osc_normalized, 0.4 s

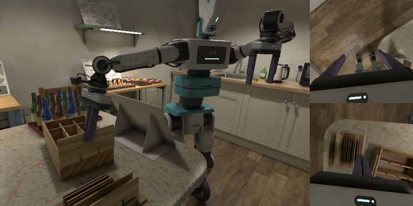R 369 -700 940, 10 -24 -97, -93 -37 0, 4. L 439 37 1129, 0 0 -100, 0 -100 0, 128. Base. Camera 994 -726 1250, -87 39 -28, 40 92 4

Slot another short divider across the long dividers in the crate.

[-0.560, -0.101, 0.123, 0.000, -0.004, -0.048, 1.00, 0.000, 0.000, 0.000, 0.000, 0.000, 0.000, -1.00, 0.000, 0.000, 0.000]
